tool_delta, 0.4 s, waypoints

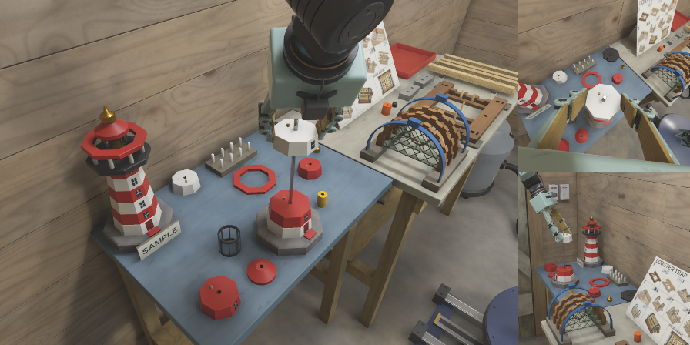R 69 379 583, -2 83 55, 100 0 5, 83. Camera 664, 0 64 77, 100 0 0

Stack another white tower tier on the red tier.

R445500582501500500479
